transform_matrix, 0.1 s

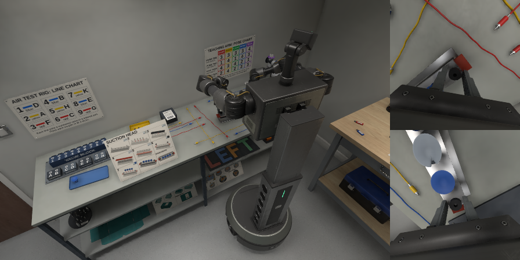R 559 -131 78, 2 2 -100, 98 -20 1, 35. L 566 124 78, 0 0 -100, 80 59 -1, 35. Base. Camera -737 683 1248, 70 -17 -69, -30 -95 -7
right matrix: 0.201 0.979 0.015 0.559 0.979 -0.201 0.023 -0.131 0.026 0.010 -1.000 0.078; gripper: 0.035
left matrix: -0.594 0.805 -0.004 0.566 0.805 0.594 -0.005 0.124 -0.001 -0.006 -1.000 0.078; gripper: 0.035
base: 0.000 0.000 0.000

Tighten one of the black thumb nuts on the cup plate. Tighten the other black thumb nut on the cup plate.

right matrix: -0.298 0.955 0.003 0.559 0.954 0.297 0.028 -0.130 0.026 0.011 -1.000 0.078
left matrix: -0.913 0.408 -0.001 0.566 0.408 0.913 -0.006 0.124 -0.001 -0.006 -1.000 0.077
